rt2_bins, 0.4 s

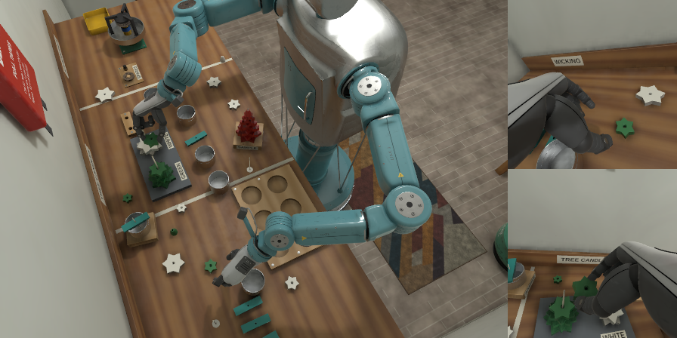R 637 24 188, 23 39 -89, 87 -50 0, 17, tips 16 24 124, 16 68 125, 6 45 63. L 594 421 75, 27 -36 -89, -80 -60 -1, 34, tips 15 -13 124, 15 -80 125, 6 -44 74. Base. Camera 617 660 1017, -21 -44 -87, -90 43 0

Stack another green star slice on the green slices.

0 136 144 121 128 128 128 249 128 128 128 128 128 128 128 128 128 140 110 116 126 129 130 185 128 124 128 129 133 128 128 128 128 128 128 128
